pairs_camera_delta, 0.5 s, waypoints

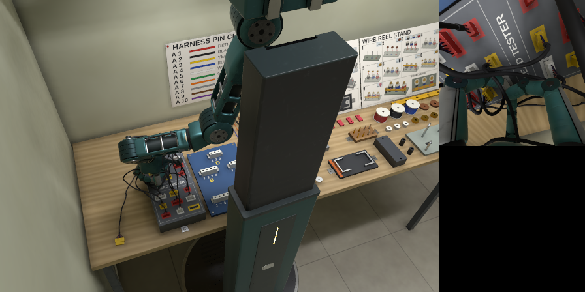R -221 124 1345, 0 66 75, -58 61 -54, 16, tips 0 -23 139, 0 0 126, -22 13 140. Base. Camera 1924, 2 -67 -75

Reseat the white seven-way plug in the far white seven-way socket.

position x=+1 y=+7 z=+5 rotation rx=+1.2 ry=-1.1 rz=-0.1 grip=-12 thumb thumb_x=+0 thumb_y=+26 thumb_z=-18 index index_x=-7 index_y=-3 index_z=-4 middle middle_x=+32 middle_y=-18 middle_z=-27 | base forward=+0 left=+0 turn_left=+0.0
